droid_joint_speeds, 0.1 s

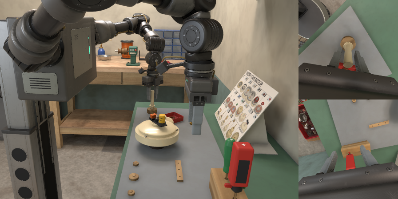R joints 127 42 -127 97 -77 25 138, 530 -375 288, 0 0 -100, -4 100 0, 64. L joints 107 58 -126 130 -67 -7 109, 378 376 106, 0 0 -100, 75 66 0, 35. Torso joints 752. Base. Camera 463 -957 539, -7 95 -32, 100 8 2

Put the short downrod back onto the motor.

[0.00, 0.00, 0.00, 0.00, 0.00, 0.00, 0.00, 0.41, 0.00, 0.00, 0.00, 0.00, 0.00, 0.00, 0.00, 0.92, 0.000, 0.000, 0.000, 0.00]
